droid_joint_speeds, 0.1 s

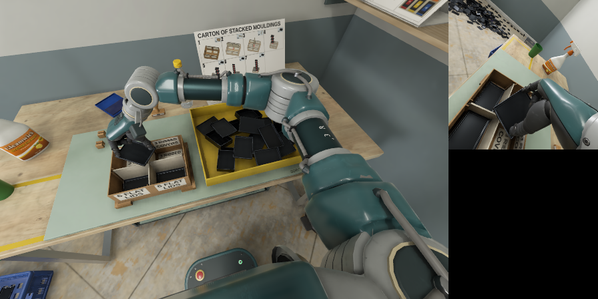R joints 82 16 -85 93 88 -57 -11, 485 166 141, 1 0 -100, 8 100 0, 54, tips 14 1 126, 22 96 127, 6 44 74, -10 40 66, -21 39 60. Torso joints 647. Base. Camera 123 -20 577, 54 -15 -83, -26 -97 0

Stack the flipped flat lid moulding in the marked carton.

[-0.14, -0.37, 0.16, -0.35, 0.61, -0.51, -1.36, 0.32, 0.000, 0.000, 0.000, 0.000, 0.000, 0.000, 0.000, 0.000, 0.000, 0.000, 0.000, 0.000, 0.000, 0.000, 0.000, 0.000, 0.000, 0.000, 0.00]
